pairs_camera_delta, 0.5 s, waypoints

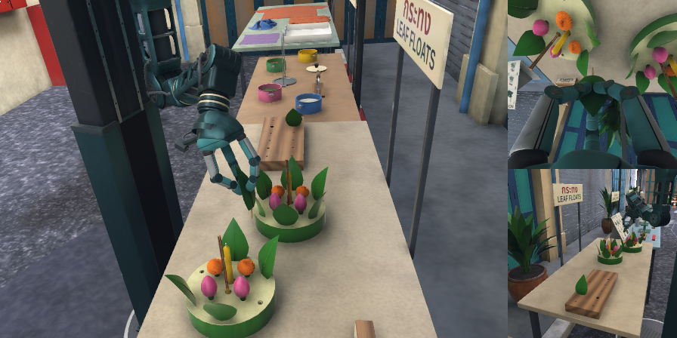R -20 33 780, 41 89 21, 72 -45 53, 6, tips 0 -11 151, 10 6 151, -10 6 152. Base. Camera 629, -8 -86 -50

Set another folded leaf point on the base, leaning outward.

position x=-103 y=+84 z=+0 rotation rx=+8.3 ry=+15.3 rz=+4.2 grip=-6 thumb thumb_x=-1 thumb_y=+4 thumb_z=-2 index index_x=-6 index_y=+1 index_z=-2 middle middle_x=+12 middle_y=-9 middle_z=-8 | base forward=+0 left=+0 turn_left=+0.0
